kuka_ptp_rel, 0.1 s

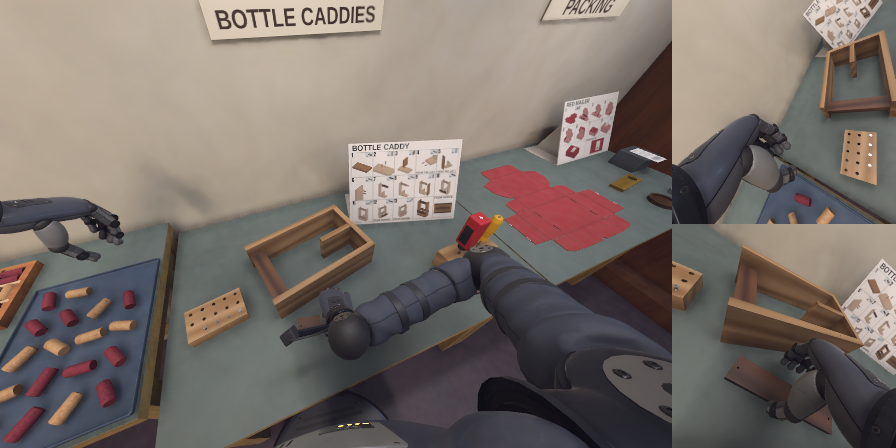R joints 52 29 -101 130 8 -97 107, 353 -38 52, 2 9 -100, 100 -6 2, 59, tips 15 10 125, 21 84 125, 4 84 125, -13 85 121, -28 86 109. L joints 69 85 -56 115 94 -67 0, 471 360 314, 0 0 -100, -88 48 0, 25, tips 15 -27 124, 21 -66 125, 4 -67 125, -13 -67 121, -27 -69 109. Torso joints 741. Base. Head -12 47. Camera 128 -16 652, 67 -14 -73, -21 -98 0

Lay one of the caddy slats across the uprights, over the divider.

R: PTP_REL {A1 -0.14, A2 0.11, A3 -0.13, A4 -0.14, A5 -0.24, A6 0.24, A7 0.04}
R: GRIP(59.6)
